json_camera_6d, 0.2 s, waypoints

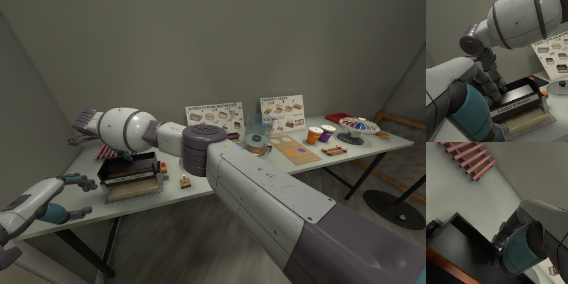R -417 76 717, 33 82 47, -28 -39 88, 0, tips 22 47 153, 31 66 155, 6 65 154. L -386 172 435, 16 40 90, 22 88 -42, 46, tips 21 -24 153, 30 -91 155, 6 -91 154. Base. Camera 587, 0 -84 -54
{"right": {"position": [-0.417, 0.076, 0.717], "rotation": [-0.903, 0.419, -0.100, -0.279, -0.390, 0.878], "gripper": 0.000, "thumb": [0.022, 0.047, 0.153], "index": [0.031, 0.066, 0.155], "middle": [0.006, 0.065, 0.154]}, "left": {"position": [-0.386, 0.172, 0.435], "rotation": [0.962, -0.269, -0.052, 0.222, 0.878, -0.425], "gripper": 0.046, "thumb": [0.021, -0.024, 0.153], "index": [0.030, -0.091, 0.155], "middle": [0.006, -0.091, 0.154]}, "base": [0.000, 0.000, 0.000]}

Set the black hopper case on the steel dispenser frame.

{"right": {"position": [-0.418, 0.078, 0.716], "rotation": [-0.903, 0.419, -0.100, -0.279, -0.390, 0.878], "gripper": 0.000, "thumb": [0.022, 0.047, 0.153], "index": [0.030, 0.067, 0.155], "middle": [0.006, 0.066, 0.154]}, "left": {"position": [-0.386, 0.172, 0.435], "rotation": [0.962, -0.269, -0.052, 0.222, 0.878, -0.425], "gripper": 0.047, "thumb": [0.021, -0.024, 0.153], "index": [0.030, -0.091, 0.155], "middle": [0.006, -0.091, 0.154]}, "base": [0.000, 0.000, 0.000]}
